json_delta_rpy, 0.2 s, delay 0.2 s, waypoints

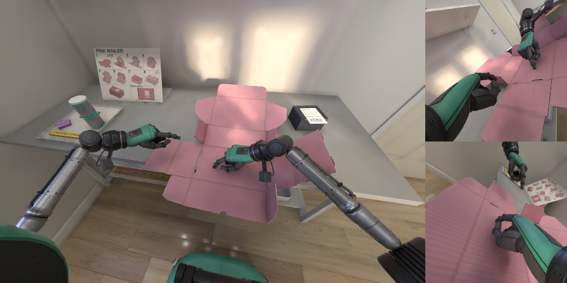R 455 10 782, 2 12 -99, 21 97 13, 0, tips 33 78 94, 29 110 121, 5 40 64, -9 37 59, -22 38 54. L 481 273 850, 33 -38 -86, -54 67 -50, 0, tips 33 -78 95, 29 -110 121, 5 -40 64, -10 -37 59, -22 -38 55. Base. Head 10 38. Camera 153 15 1264, 67 14 -73, 17 -98 -3

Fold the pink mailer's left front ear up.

{"right": {"position": {"x": 0.4, "y": -0.1, "z": -3.1}, "rotation": {"roll": -0.6, "pitch": 0.0, "yaw": -0.2}, "thumb": {"thumb_x": 0.2, "thumb_y": 0.3, "thumb_z": 0.5}, "index": {"index_x": 0.2, "index_y": -2.4, "index_z": 1.4}, "middle": {"middle_x": 0.0, "middle_y": -0.1, "middle_z": -0.2}, "ring": {"ring_x": 0.0, "ring_y": 0.1, "ring_z": -0.2}, "little": {"little_x": 0.2, "little_y": 0.0, "little_z": 0.0}}, "left": {"position": {"x": -94.2, "y": 28.0, "z": -10.3}, "rotation": {"roll": -10.4, "pitch": -7.7, "yaw": 4.2}, "thumb": {"thumb_x": 0.0, "thumb_y": 0.1, "thumb_z": 0.0}, "index": {"index_x": 0.2, "index_y": -0.4, "index_z": -0.1}, "middle": {"middle_x": 0.0, "middle_y": 0.0, "middle_z": -0.1}, "ring": {"ring_x": -0.2, "ring_y": -0.2, "ring_z": 0.8}, "little": {"little_x": 0.3, "little_y": 0.4, "little_z": 0.1}}, "base": {"forward": -0.2, "left": 0.7, "turn_left": 0.0}}
